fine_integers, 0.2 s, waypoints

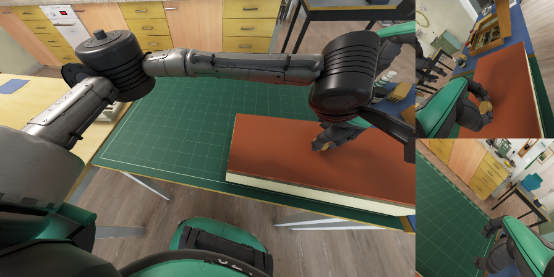R 622 -246 181, 0 0 -100, 98 19 0, 46, tips 15 16 125, 24 77 125, 6 77 126, -10 40 66, -21 40 59. L 419 -173 124, 0 0 -100, -57 82 0, 22, tips 15 -29 124, 24 -64 125, 6 -70 125, -10 -43 56, -22 -42 51. Base. Camera 188 23 421, 52 21 -83, 27 -96 -7
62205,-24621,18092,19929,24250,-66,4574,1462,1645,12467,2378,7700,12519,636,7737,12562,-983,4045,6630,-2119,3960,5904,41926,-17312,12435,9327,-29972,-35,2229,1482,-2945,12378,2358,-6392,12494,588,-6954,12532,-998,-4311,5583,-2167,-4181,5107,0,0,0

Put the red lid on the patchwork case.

62183,-24608,18113,19926,24248,-65,4581,1471,1689,12468,2376,7713,12519,633,7665,12556,-986,4051,6600,-2186,3966,5852,41848,-17349,12339,9219,-30092,-31,745,1648,-4678,11840,2203,-5514,12214,572,-6003,12188,-1009,-4268,5587,-2100,-4093,5181,11,14,0
